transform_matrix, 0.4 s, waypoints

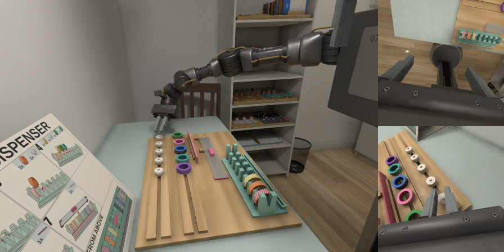R 700 -373 65, 29 77 -57, 94 -35 0, 16. L 365 174 391, 0 0 -100, 0 -100 0, 110. Camera 607 422 389, -4 -93 -37, -100 6 -4
right matrix: 0.200 0.936 0.290 0.700 0.537 -0.352 0.767 -0.373 0.820 0.003 -0.573 0.065; gripper: 0.016
left matrix: 1.000 0.001 0.000 0.365 0.001 -1.000 0.000 0.174 0.000 0.000 -1.000 0.391; gripper: 0.110

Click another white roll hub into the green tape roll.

right matrix: 0.202 0.934 0.294 0.700 0.536 -0.357 0.765 -0.373 0.820 0.003 -0.573 0.050
